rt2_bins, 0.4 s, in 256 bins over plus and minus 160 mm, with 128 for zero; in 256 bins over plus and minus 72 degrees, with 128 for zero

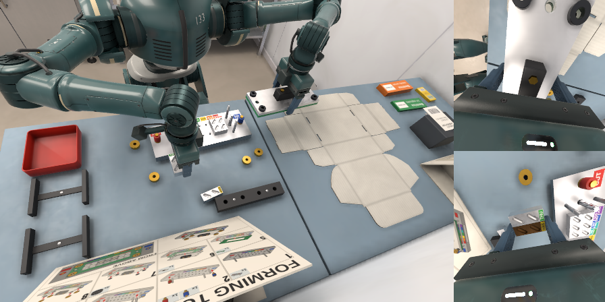R 492 -135 925, -1 2 -100, -100 9 1, 58. L 411 232 959, 0 1 -100, 100 -6 0, 88. Base. Camera 769 -238 1440, -43 36 -83, 45 88 16

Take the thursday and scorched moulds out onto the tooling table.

0 139 117 88 128 128 128 156 128 128 128 128 128 128 85 128 128 128
